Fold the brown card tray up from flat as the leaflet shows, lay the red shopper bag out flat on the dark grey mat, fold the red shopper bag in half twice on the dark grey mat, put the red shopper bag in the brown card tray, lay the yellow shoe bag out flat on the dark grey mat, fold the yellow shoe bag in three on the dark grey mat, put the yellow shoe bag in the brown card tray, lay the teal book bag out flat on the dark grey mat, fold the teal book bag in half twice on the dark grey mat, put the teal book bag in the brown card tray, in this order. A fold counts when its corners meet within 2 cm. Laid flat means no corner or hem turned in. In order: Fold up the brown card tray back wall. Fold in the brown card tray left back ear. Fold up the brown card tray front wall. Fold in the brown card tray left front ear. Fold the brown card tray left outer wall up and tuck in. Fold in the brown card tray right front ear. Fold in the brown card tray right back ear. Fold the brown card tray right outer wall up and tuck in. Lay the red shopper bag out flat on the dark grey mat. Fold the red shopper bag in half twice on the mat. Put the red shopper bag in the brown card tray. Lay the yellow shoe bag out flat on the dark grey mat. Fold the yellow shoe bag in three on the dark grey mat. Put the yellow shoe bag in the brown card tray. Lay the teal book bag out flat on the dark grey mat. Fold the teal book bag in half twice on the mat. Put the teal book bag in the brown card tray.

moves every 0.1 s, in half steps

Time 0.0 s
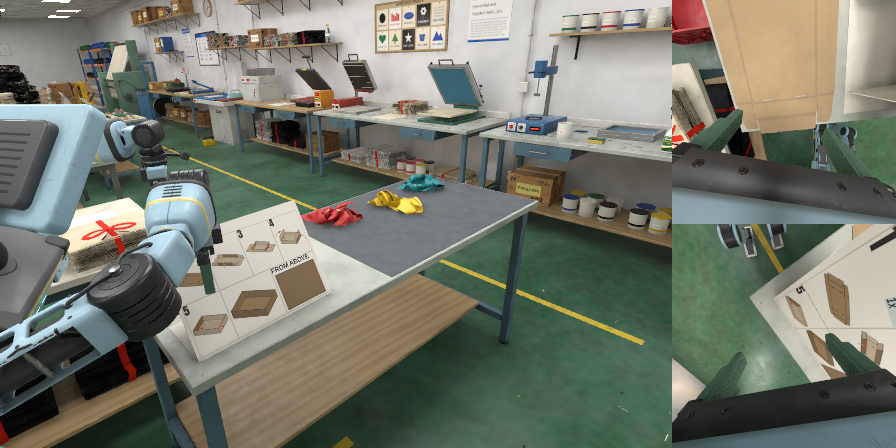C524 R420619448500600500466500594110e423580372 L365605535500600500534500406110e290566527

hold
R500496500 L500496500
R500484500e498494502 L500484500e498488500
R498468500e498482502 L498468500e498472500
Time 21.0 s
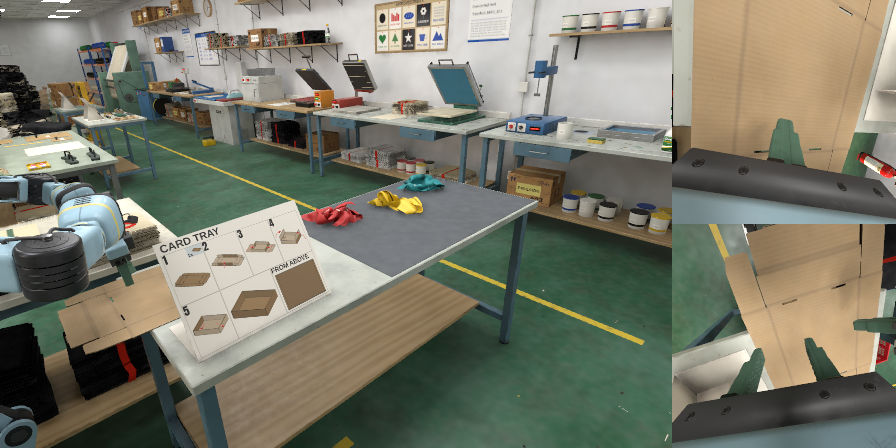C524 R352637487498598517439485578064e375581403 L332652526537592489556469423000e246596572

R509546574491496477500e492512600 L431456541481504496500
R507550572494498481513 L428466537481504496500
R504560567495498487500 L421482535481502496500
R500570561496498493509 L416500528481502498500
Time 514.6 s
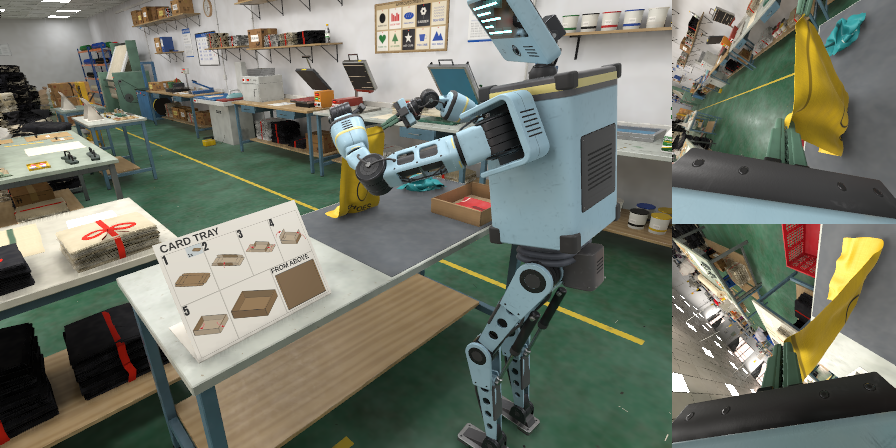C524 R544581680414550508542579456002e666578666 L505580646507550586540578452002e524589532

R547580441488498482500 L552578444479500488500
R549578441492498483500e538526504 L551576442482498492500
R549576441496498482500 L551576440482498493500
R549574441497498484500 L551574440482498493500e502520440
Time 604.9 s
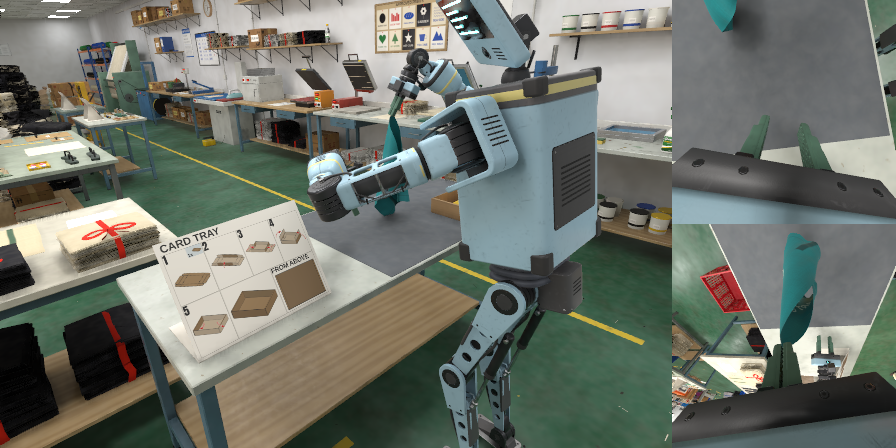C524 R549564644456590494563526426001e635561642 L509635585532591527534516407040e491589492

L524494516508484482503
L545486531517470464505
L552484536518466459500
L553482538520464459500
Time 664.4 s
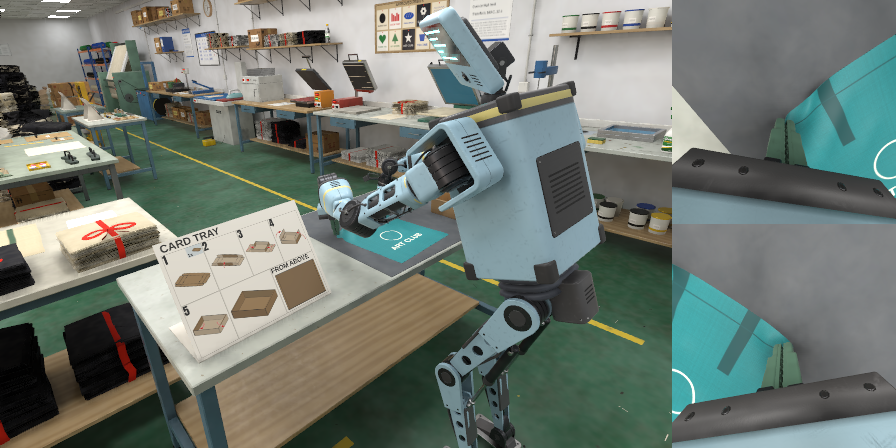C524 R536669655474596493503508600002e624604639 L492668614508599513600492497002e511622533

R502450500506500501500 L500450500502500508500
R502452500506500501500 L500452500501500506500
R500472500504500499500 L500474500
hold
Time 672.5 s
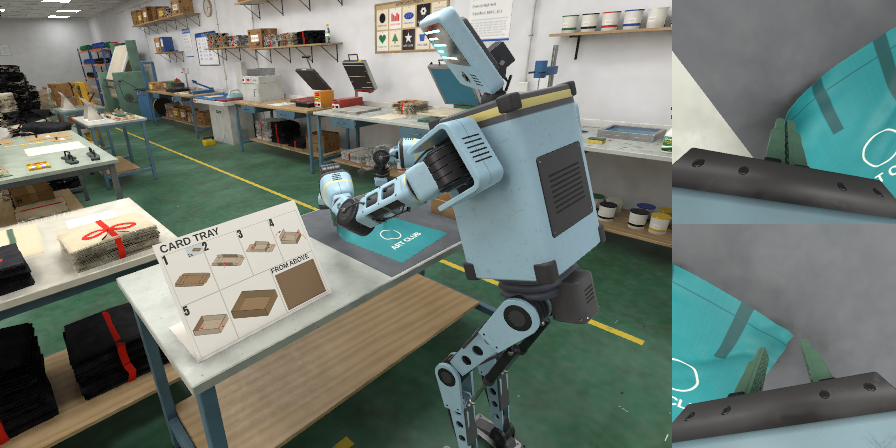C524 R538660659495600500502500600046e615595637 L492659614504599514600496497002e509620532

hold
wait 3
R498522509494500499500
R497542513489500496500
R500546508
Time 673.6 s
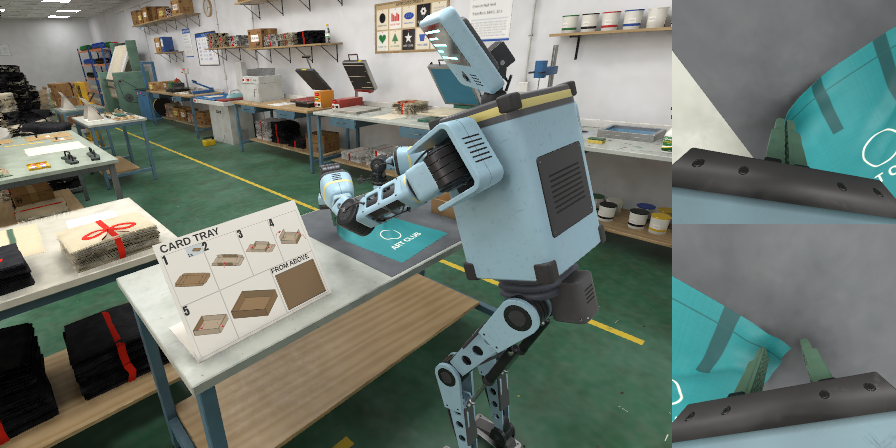C524 R538670661496600495503505600045e608598630 L492659614504599514600496497002e509620532

R500510500
hold
hold
R499508496496500501494
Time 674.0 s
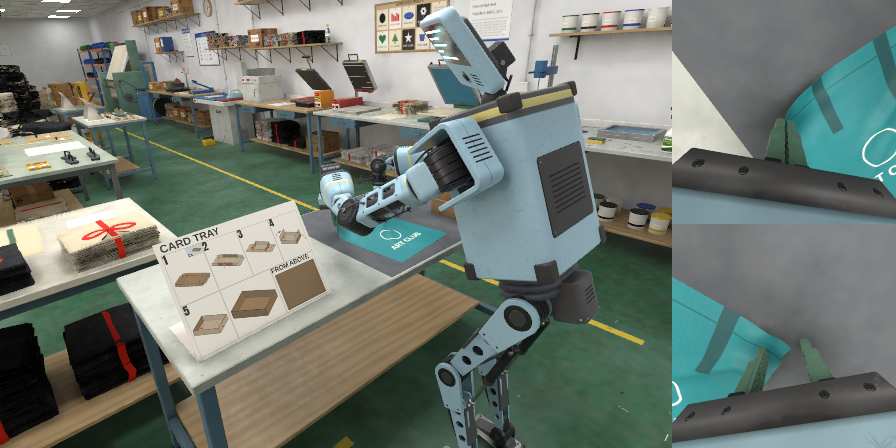C524 R538671661497600496503504600045e608598630 L492659613504599514600496497002e509620532

R500506492496500501487
R499506486
R500506482494500499491
R500506482492500500500
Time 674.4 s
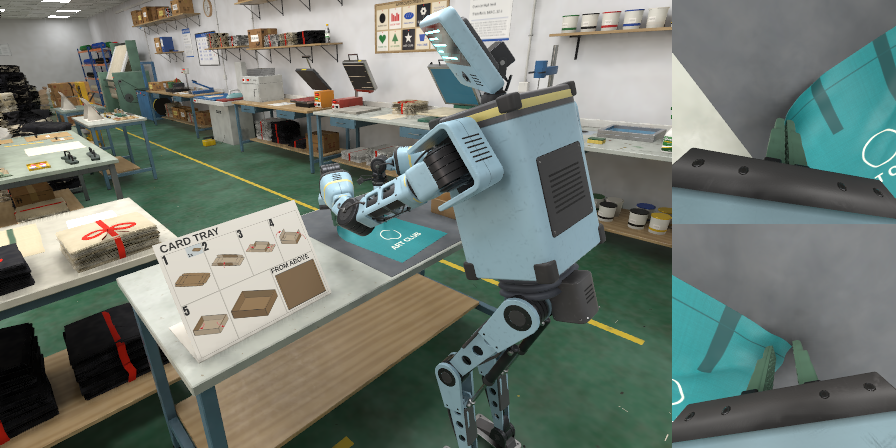C524 R538671660497600495503505600025e608599631 L492659614504599514600496497002e509620533

R498506482492500502490
R498506482
R498508482494500499492
R500508482496500499492
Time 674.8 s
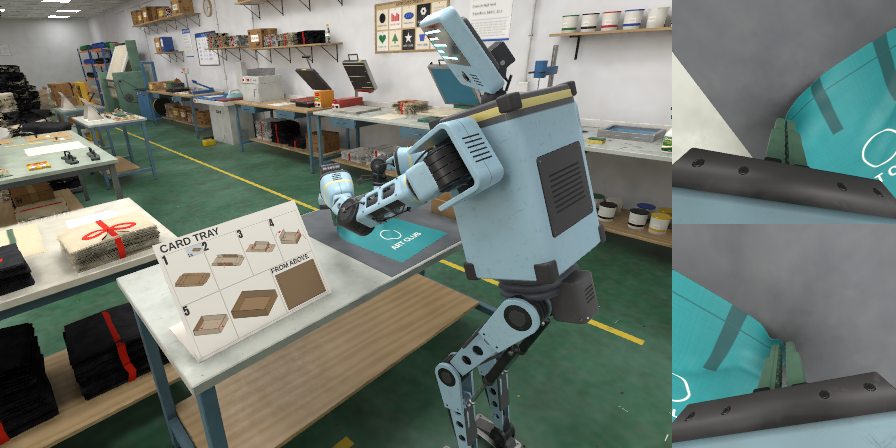C524 R538671658496600492503508600006e609599631 L492659614504599514600496497002e509620532

R500508482
R499506486496500501495
R499506486
R500508492498500500500
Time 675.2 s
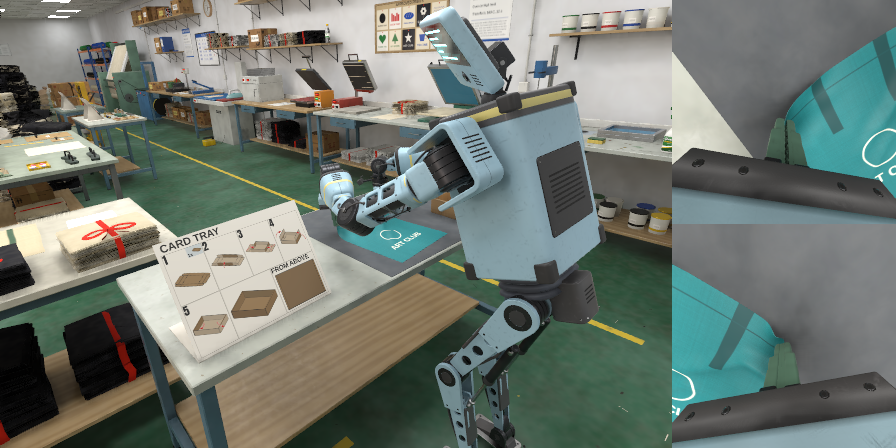C524 R538671656496600492503508600000e610600631 L492659614504599514600496497002e509620532

R501504494
R501486494502500500500
R501466496504500499500
R500452500506500501500
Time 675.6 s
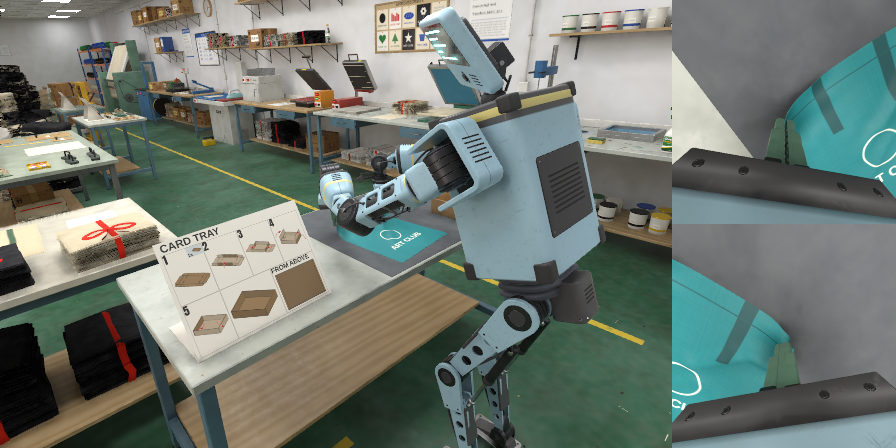C524 R538667655496600494503506600000e612598634 L492659614504599514600496497002e509620532

R500454500506500501500
R500472500
hold
hold
hold
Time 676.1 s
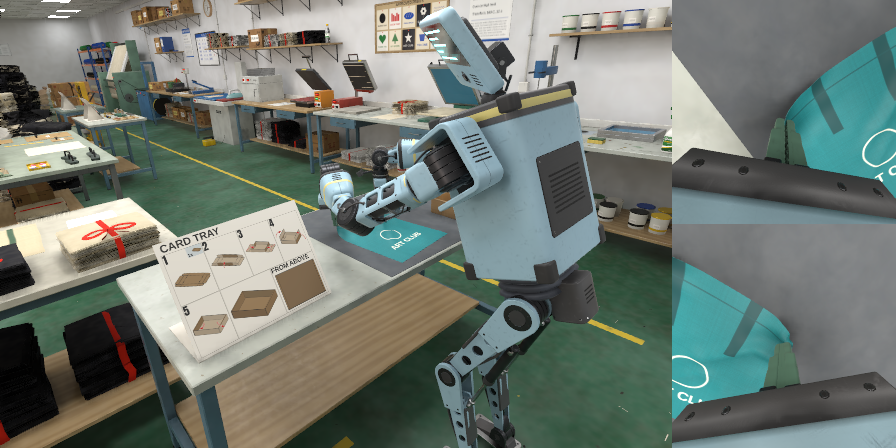C524 R538661655496600497503504600000e614596636 L492659614504599514600496497002e509620532

R502500502502500500515
R503498504502500500531
R501498506502500500500
R501498506504500499531
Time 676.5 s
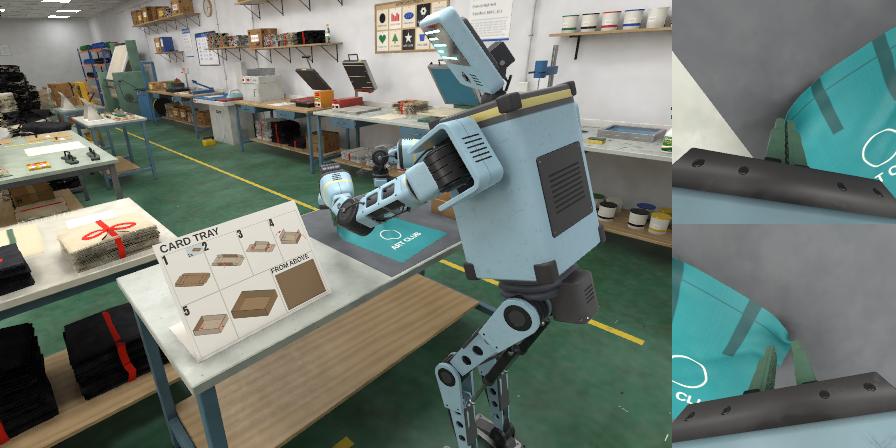C524 R538660656496600498503502600029e614595636 L492659614504599514600496497002e509620532

R501500504
R501500504502500500500
hold
R500500502
hold
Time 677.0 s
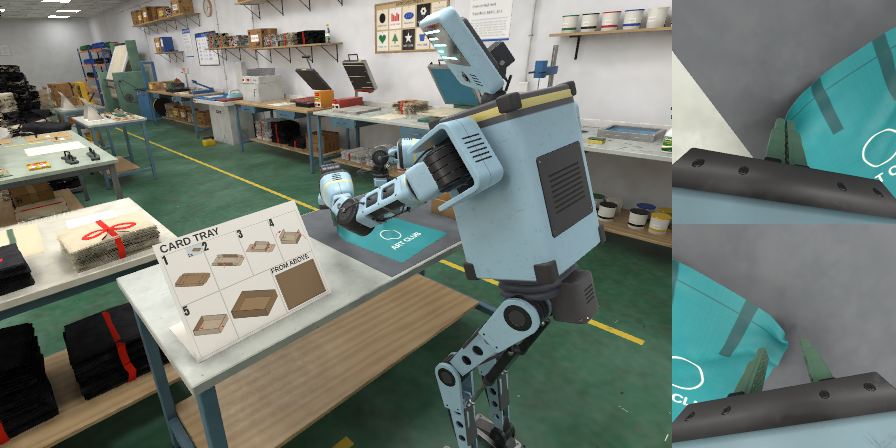C524 R538660657497600500503501600046e614595636 L492659614504599514600496497002e509620532

hold
R493506497500476500500
R485512497502452498500
R481514496501442496500
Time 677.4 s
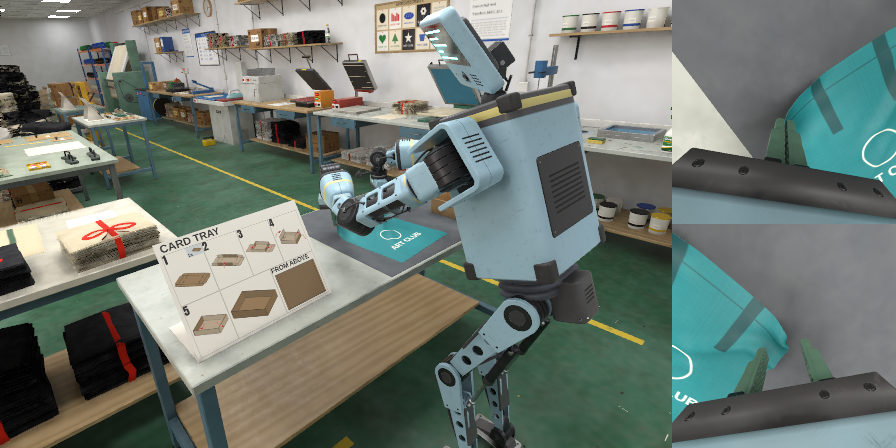C524 R536662656498600499479500598046e612595634 L492659614504599514600496497002e509620532

R481514496499442496500
R483514497500446498500
R485518499500450498500
R490528500500464498500
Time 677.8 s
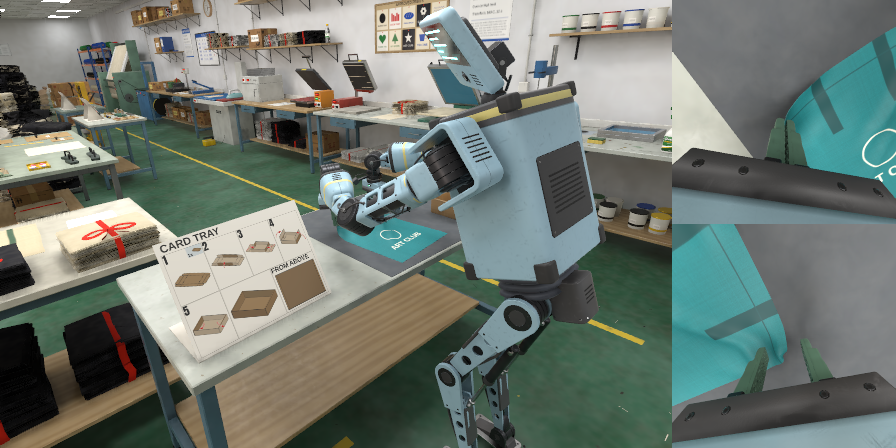C524 R533666656500600498444502583046e603595627 L492659614504599514600496497002e509620532

R491536498500478500500
R496532499502488500500
R500522500
hold
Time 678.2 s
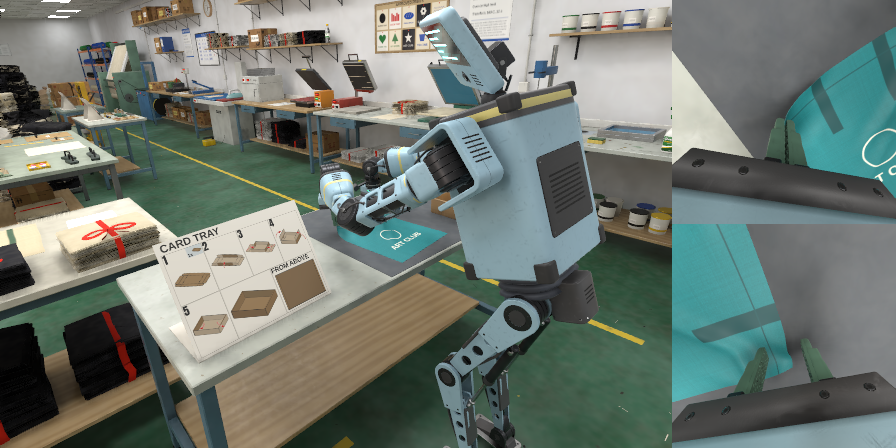C524 R532671656501600499437501578046e596596619 L492659614504599514600496497002e509620532

hold
hold
hold
R502508498500502500495
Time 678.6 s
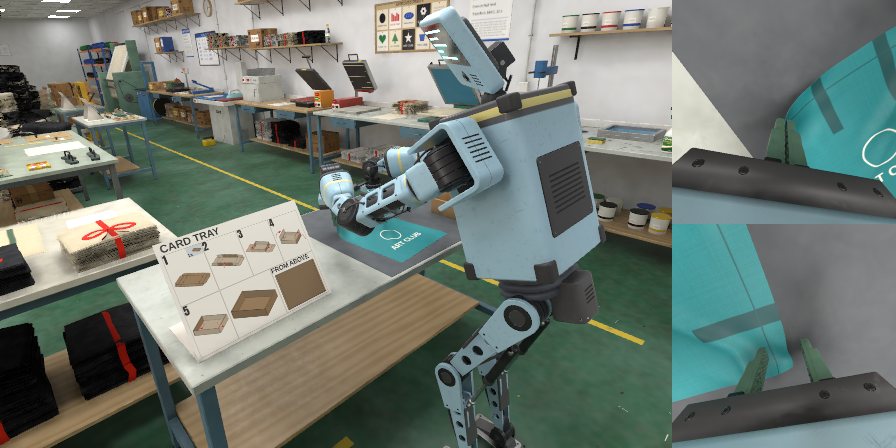C524 R532671656501600499438501578046e596596618 L492659614504599514600496497002e509620532

R505508495500502500488
R507508492
R505508495500500500491
R507508492
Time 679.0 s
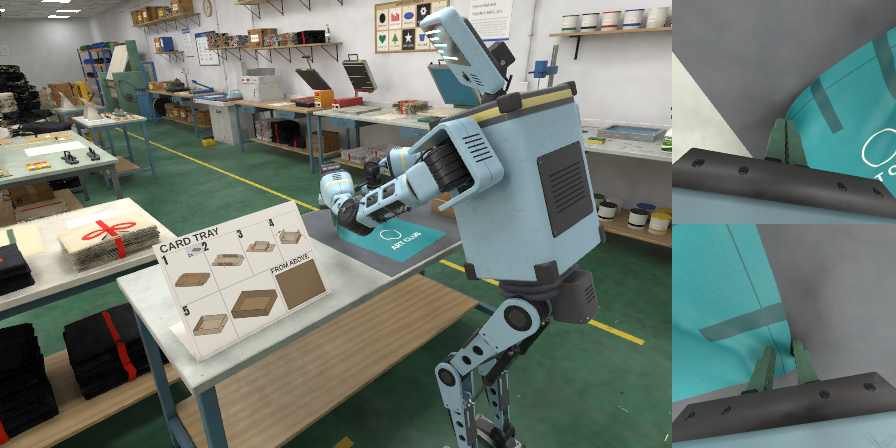C524 R533671654502600498438502578025e600597623 L492659614504599514600496497002e509620532

R507508494500500500490
R509508492498502498500
R507508494498502498492
R509508492495500497492
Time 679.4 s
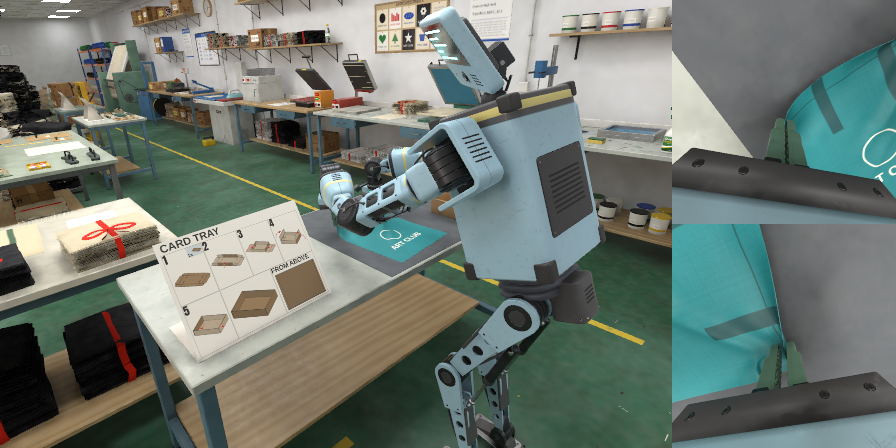C524 R534671653502600497438504578009e602598626 L492659614504599514600496497002e509620532

R509508492495500495495
R509508492495500495500
R509508492495500495500
R509508492
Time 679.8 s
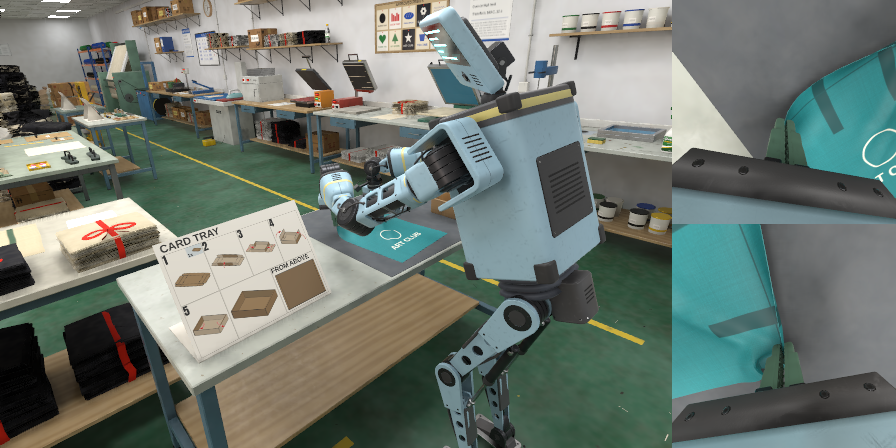C524 R535670652504600494438508578004e601597624 L492659614504599514600496497002e509620532

R507504494
R505488497500500500490
R504466497502502502500
R504456499505502503500
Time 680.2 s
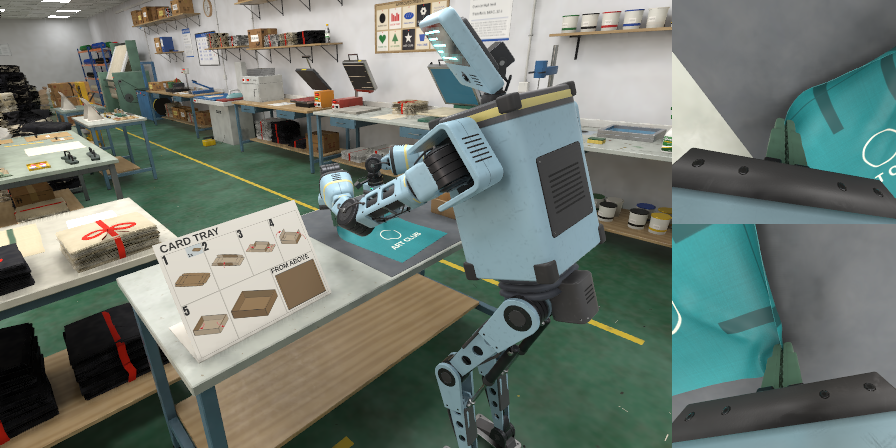C524 R536666651503600495438506578002e605596628 L492659614504599514600496497002e509620532

R502452500505500503500
R502472500502500502500
hold
R500500500500500500500
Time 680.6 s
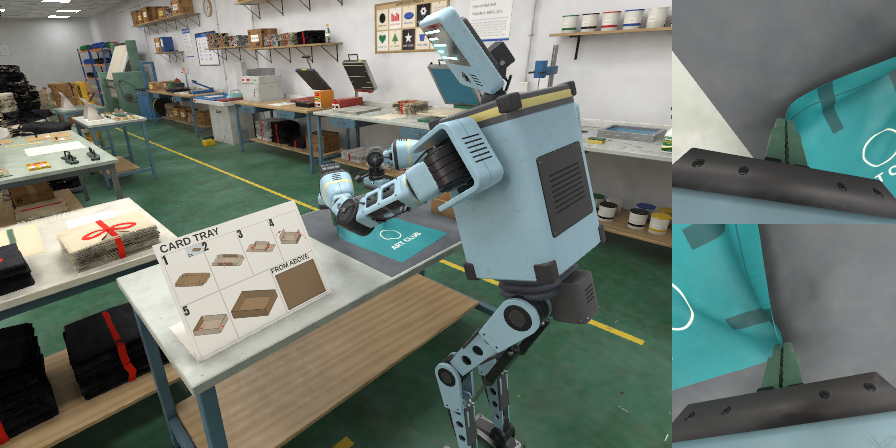C524 R536661651502600497438504578002e608594632 L492659614504599514600496497002e509620532

R500500500
hold
hold
R507490494506498509500 L506490491511514506500
R516480487510498516500 L512480481524528509500
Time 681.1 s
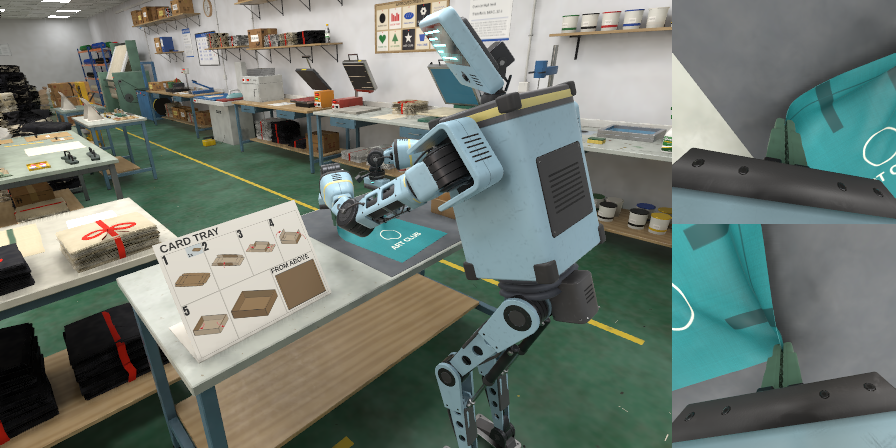C524 R536660651501600498438503578002e612594635 L492659614504599515600496496002e509621530

R523476483510498520500 L519476474529534510500
R524472479511496524500e578508543 L523470471533540512500e492536422
R527468474514494528500e583508538 L526466468537544513500
R534464468516494529500 L533462462542548514500
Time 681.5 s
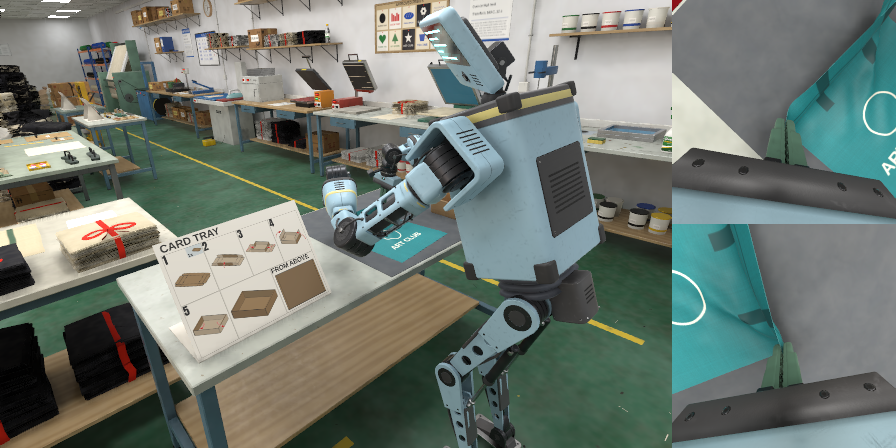C524 R542653646481598509437481575002e629595645 L497652607503591541593513465002e506629512

R539460459516494529500 L540458455542550514500
R545458452516494529500 L549456449542550514500
R550458447514494530500 L554454446544550513500
R554466444514494526500 L558462443537548513500
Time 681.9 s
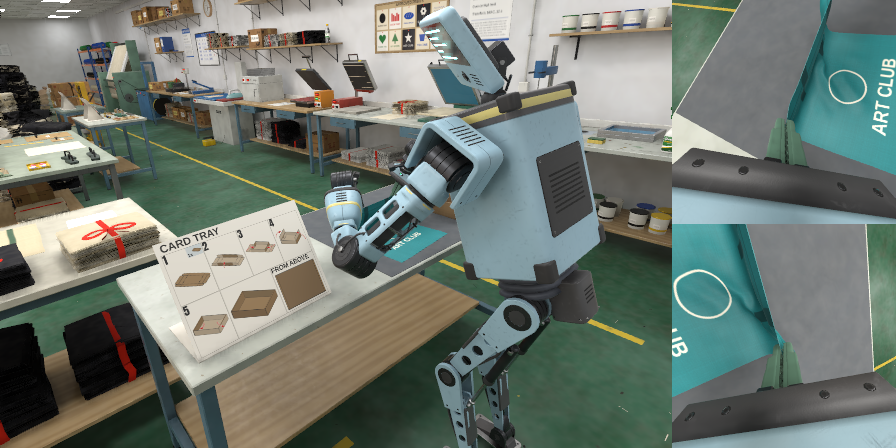C524 R552644636459589519441458569002e648595650 L507642595513575565572538442002e505633489

R554478444510496520500 L559476441529542512500
R555504442504496509500 L561504438512532510500
R555530442500496498500 L561532438491522508500
R557548441496498489500 L563552438477516509500
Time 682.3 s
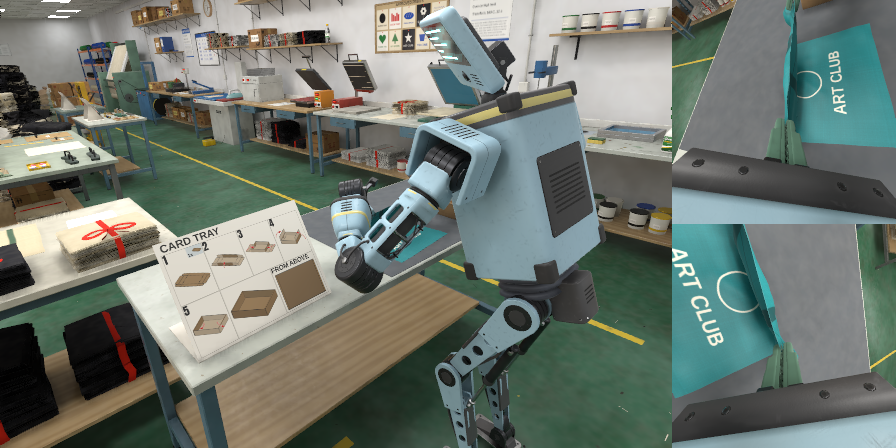C524 R562643625451584522443450565002e658599650 L519641583524569569553550432002e507632473

R557558441490498484500 L562562436466514511500
R556558443487498478500e501518494 L559562439456516513500
R551552449487496476500 L554554444450516516500
R545548452486496474500 L551550449448516517500
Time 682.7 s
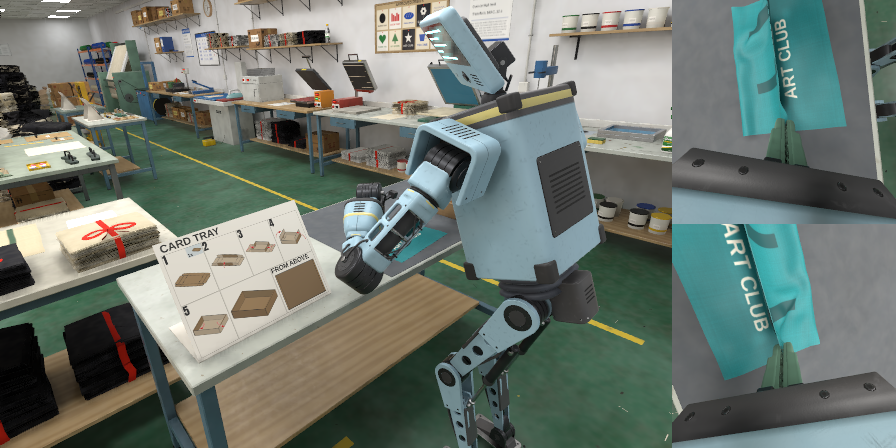C524 R576656611464592514435465567002e659603648 L534655569522589540539530413002e507632475

R545546452484496473500 L549546449448516515500e498510568
R542540458487498478500 L544540454454514514500e488498562
R537534464490498482500 L537534460464510512500e482488551
R533530464493498485500 L533528464471508510500e485486538
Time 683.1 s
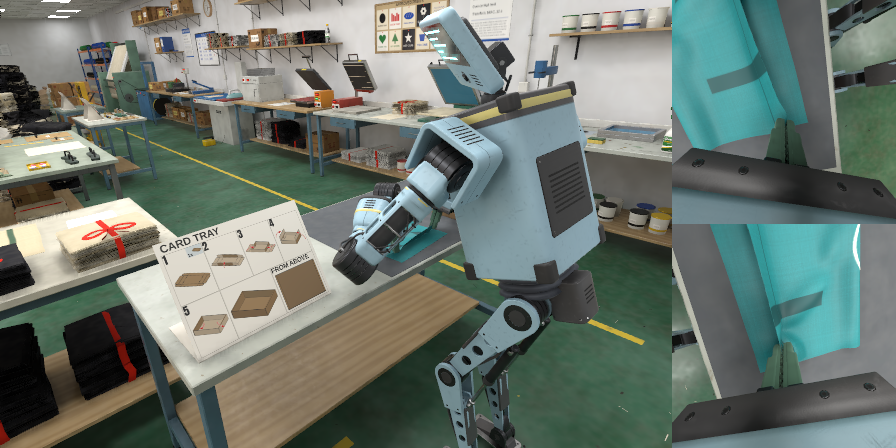C524 R585665602480598504429483569002e658607646 L543664558514599507528503404002e505632487

R528524470494498489500 L532524469477508507500e492492530
R519514482 L519514482486504503500e495496517
R509508492497500496500 L505506493
hold
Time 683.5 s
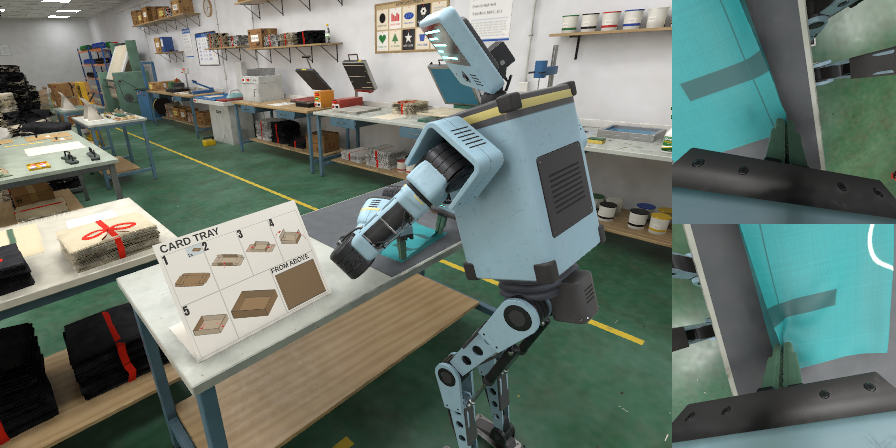C524 R589668598484599501428488568002e658609645 L548668554511599495525493403002e504631492

L500500500
R500500502
hold
hold
hold
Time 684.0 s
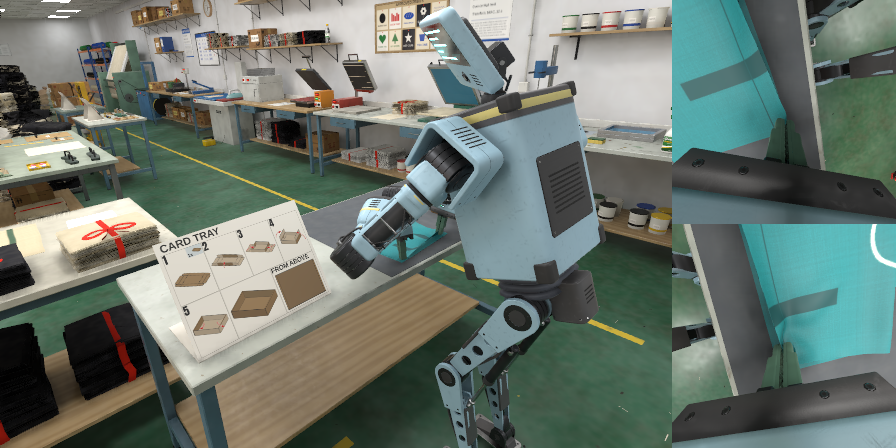C524 R589668598485599501428489569002e658609645 L548668554511599496525493403002e504631491

R500500500500500500510 L500498500500500500507e495494503
R500498500500500500513 L500498500500500500513e491490504
L500498500e493492504
R502496500500500500503 L502496498500500500503e496494501
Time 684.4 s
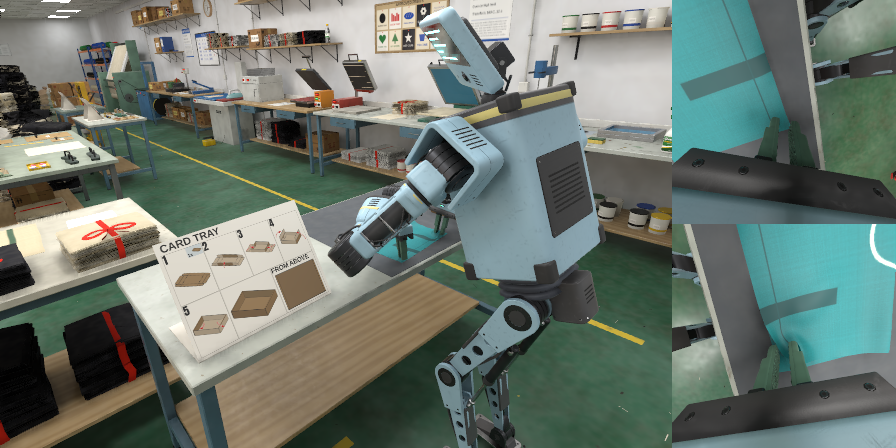C524 R589668598485599501428489569018e658609645 L548667554511599495525493403018e502630492

R509494492 L504494489e489488496
R517488484500500500508 L506488478500500500508e480478494
R521474481499500496500 L507474476500500502500e483480495
R517456484501500494518 L504456479503500505518e484482503
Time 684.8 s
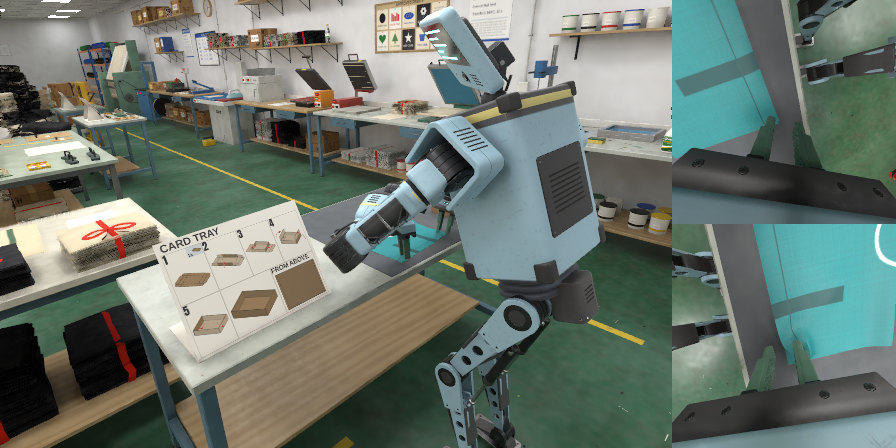C524 R592663595487599501428490569033e658609646 L549663550510599496525494403033e499626491

R509434492500500490500 L500434492504500507500e471462528
R504422501499500486500 L496422501504500509500e459442549
R501446504 L495446505e473454538
R500484500499500496500 Le493482514
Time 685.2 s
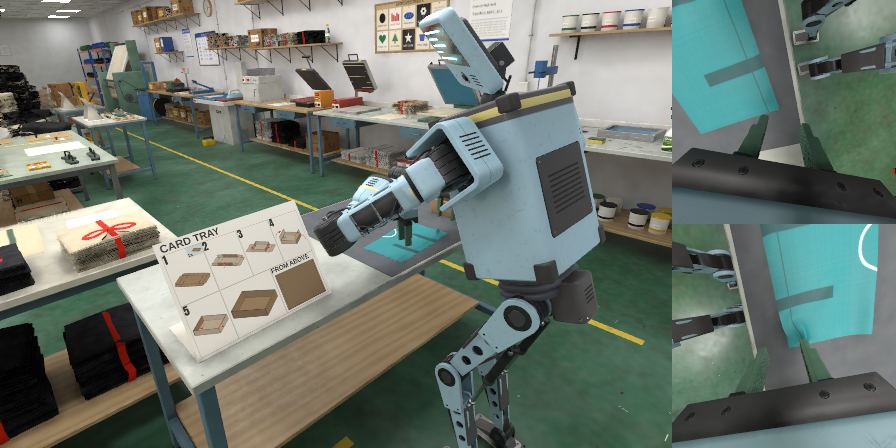C524 R593651594493600501427495569044e653603648 L548651549505600499525498403044e493617498

L500498500498500500500
R500500500 L500500500
hold
hold
hold
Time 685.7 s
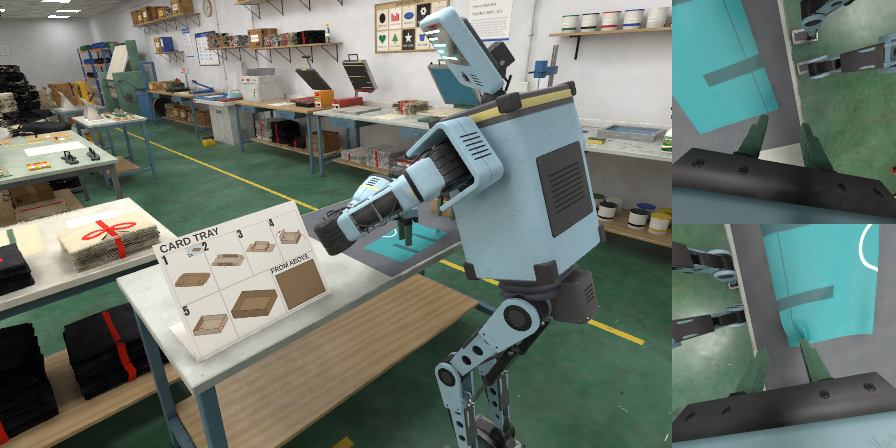C524 R593651594494600500427495569044e652602648 L549650549504600498525497403044e493617499

R499528523499500494470
R497556544500500490460
R498562539500500492466
R499556527499500496500
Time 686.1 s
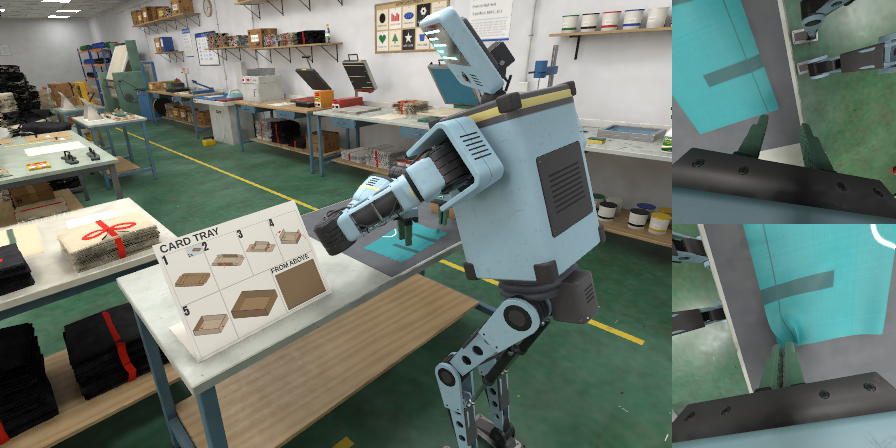C524 R593662601499600500427500569000e655605647 L549650549504600498525497403044e493617499

R501548514
R499540504
R500530500
R500520500
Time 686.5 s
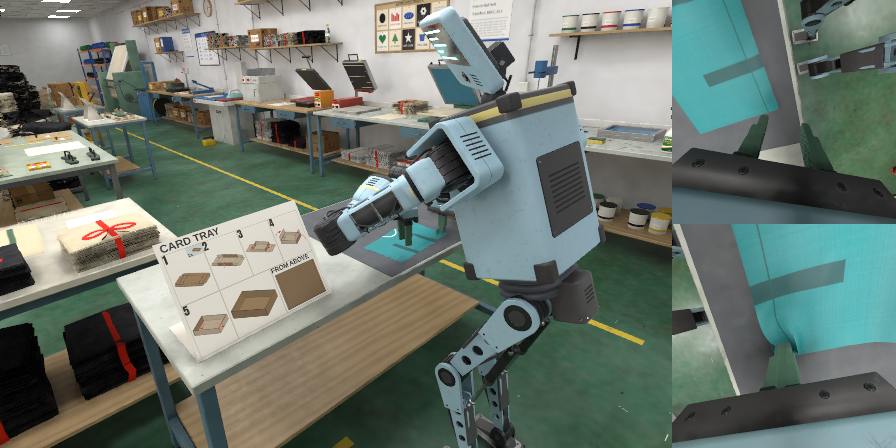C524 R593670603500600499427500569000e657608646 L549650549504600498525497403044e493617499

R500510500
hold
hold
R505502497
R511502494
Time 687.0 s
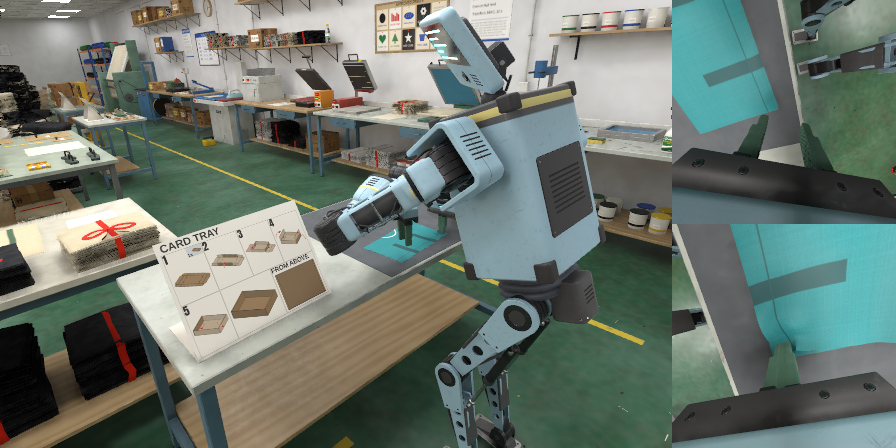C524 R593670602499600500427500569000e658608646 L549650549504600498525497403044e493617499

R514502491
R514498491
R507478496
R497458505e492474512
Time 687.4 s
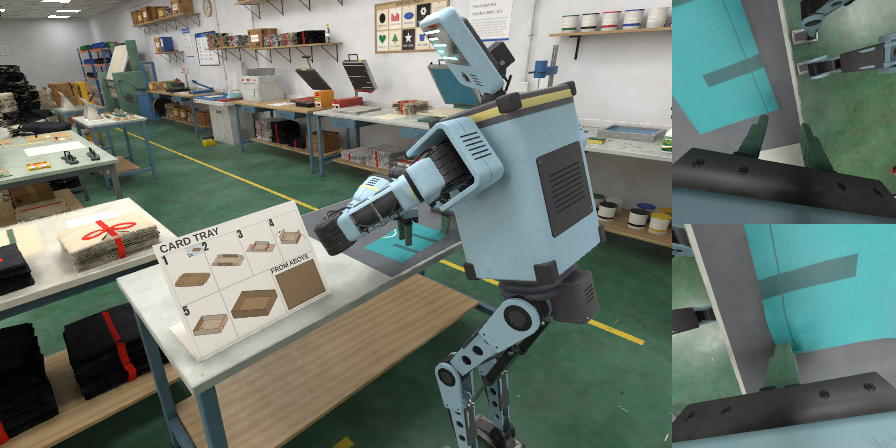C524 R596670601499600500427500569000e659608646 L549650549504600498525497403044e493617499

R482464520
R472486530
R477506525
R488520513
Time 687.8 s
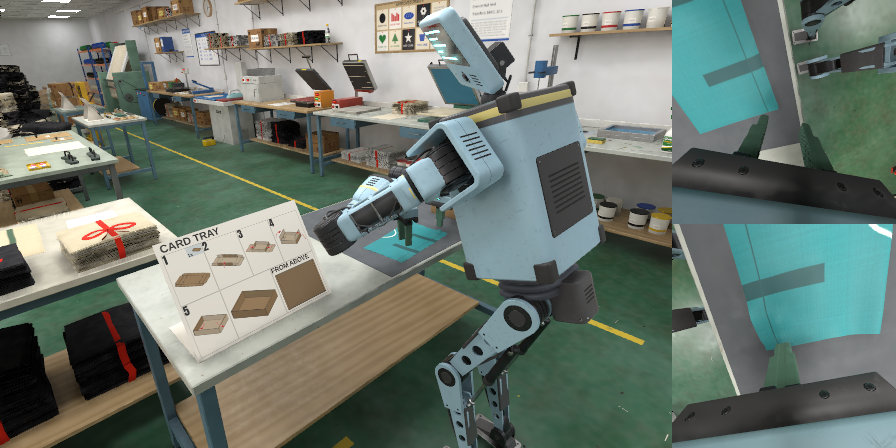C524 R591665606500600500427500569000e657604648 L549650549504600498525497403044e493617499

R497526505
R502526500
R504520497
R502514498
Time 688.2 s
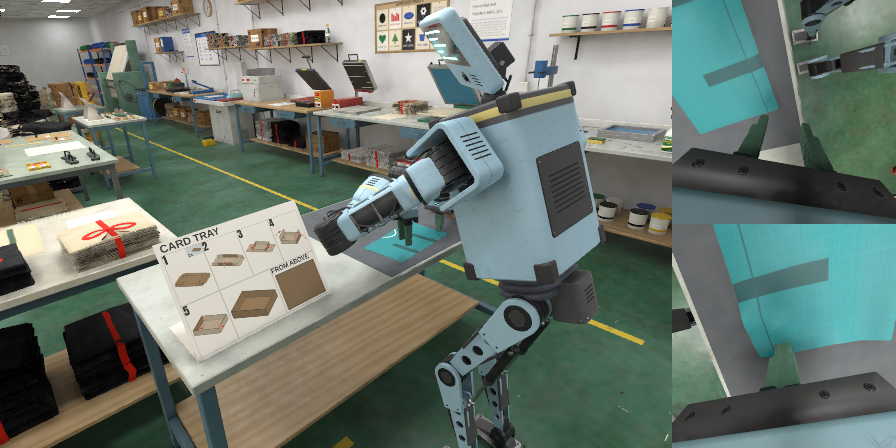C524 R591670606500600500427500569000e657607647 L549650549504600498525497403044e493617499

R500508500
R502498500500500500515
R504474497
R505446497500500500525
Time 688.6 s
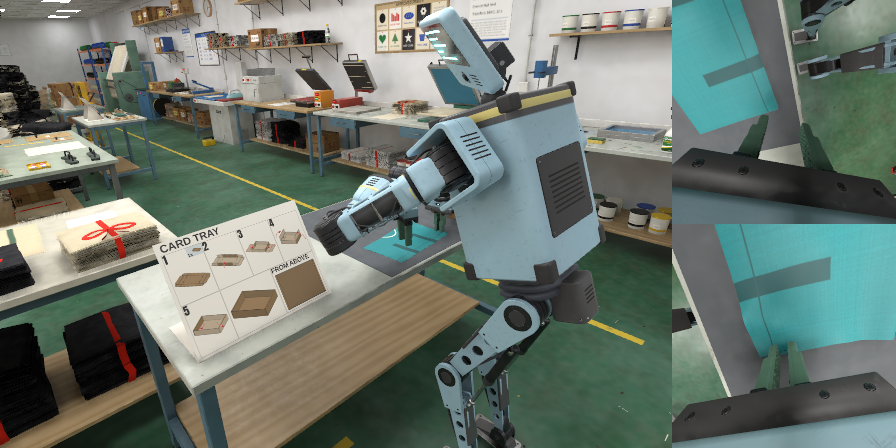C524 R591668606500600500427500569015e657606647 L549650549504600498525497403044e493617499

R506434499
R506438499
R504462499
R502486500
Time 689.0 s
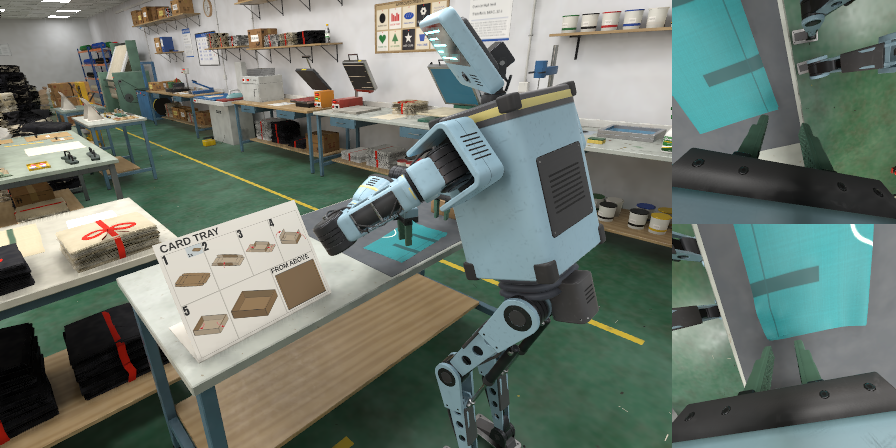C524 R592656606499600500427500569030e658601649 L549650549504600498525497403044e493617499

hold
hold
R500498500 L500498500
R498486500502500500500e501496494 L498486502502500502500e511500494
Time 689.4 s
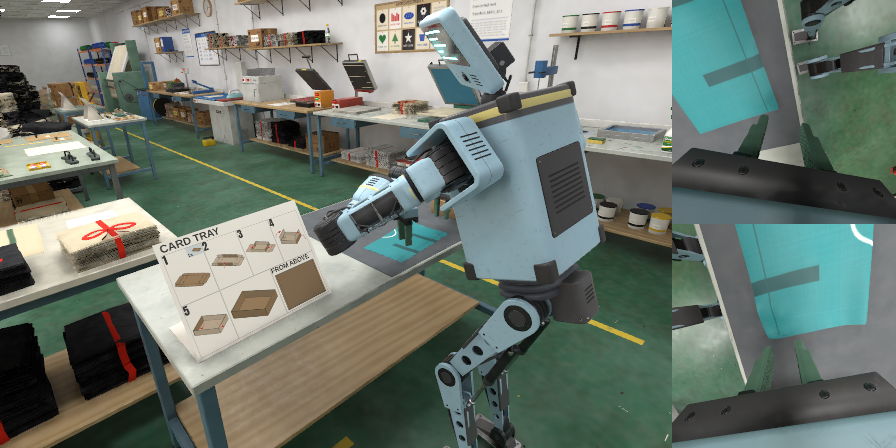C524 R593655606500600500427500569030e658601649 L549650549504600498525497403044e493617499

R496466503502500502500e507484484 L497466505e524492487
R497450505502500502500e514470477 L498452502502500502500e529478484
R500452502e515466474 L500452500e529470482
R502462498e515466472 L502460498e528468480
